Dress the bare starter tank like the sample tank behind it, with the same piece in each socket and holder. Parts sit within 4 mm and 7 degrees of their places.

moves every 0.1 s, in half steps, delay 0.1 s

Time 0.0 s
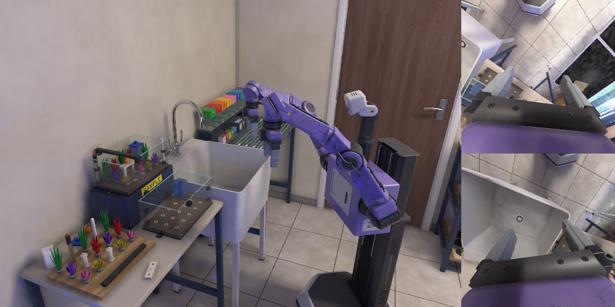C524 R524660666500600500515500401094e596640691 L537645549500600500515500401094e606635537

hold
R500496500 L500496500
R500490500e500490500 L500490500e500490500
R500478500e500478500 L500478500e502478499
R500466500e500466503 L500466500e502462499
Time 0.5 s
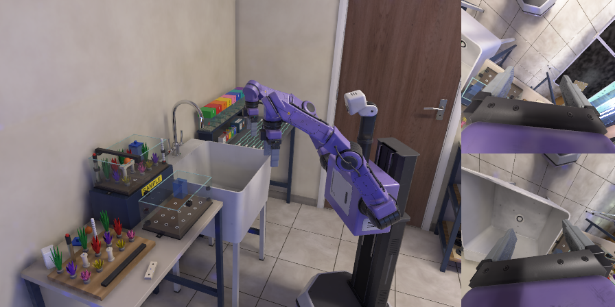C524 R524659666500600500515500401094e596640691 L537644549500600500515500401094e606635537

R502454499e501454502 L502452499e500454500
R502444499e500446497 L500442500e495452504
R500432500e501440492 L500432500e499446508
R500432500e500438493 L500432500e499444508
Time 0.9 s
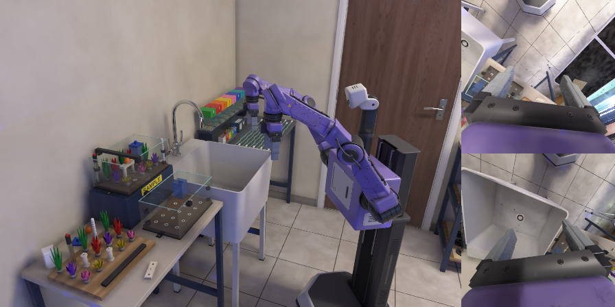C524 R524651665500600500515500401094e596633691 L537636549500600500515500401094e606628537

R500434500e501438494 L500434500e501442504
R500440500e502440499 L500438500e500442500
R500440500e500440497 L500438500e500442500
R500440500e500442500 L499438498e500442500
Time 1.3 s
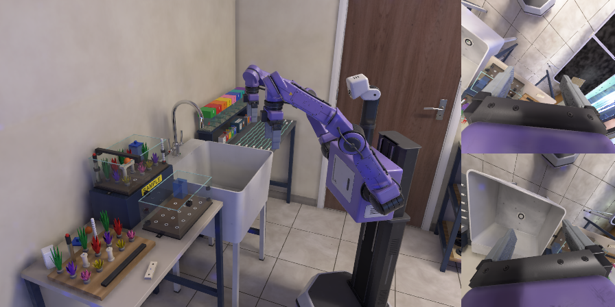C524 R524639666500600500515500401094e596620690 L537624549499600500515500401094e606615538

R500440500e500442500 L499440498e500442500
R502442499e500442500 L498440501e499442498
R500442500e500442500 L498440501e499442498
R500440500e502442499 L500438500e500442500
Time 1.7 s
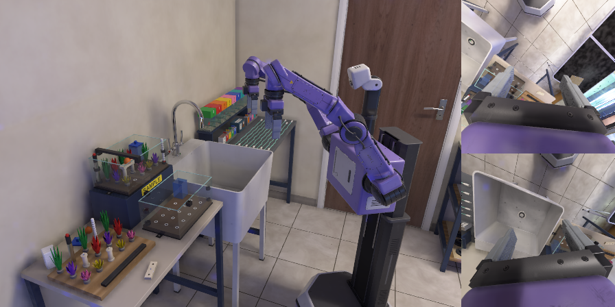C524 R524629665500600500515500401094e596610690 L537614549499600500515500401094e606606538

R500440500e500442500 L500438500e500442500
R502438499e500442500 L500438500e500442500
R502440499e500442500 L500438500e500442500
R500440500e500442500 L500440500e499442498
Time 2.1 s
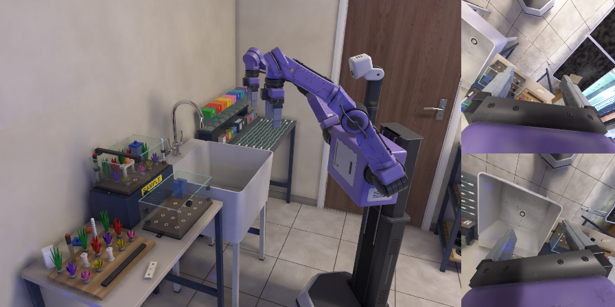C524 R524619665500600500515500401094e596600690 L537604549499600500515500401094e606595538

R500442500e500442500 L500440500e499442498
R500442500e500442500 L500440500e499442498
R500442500e500442500 L499440498e499442498
R500446500e501444504 L499446498e498444494
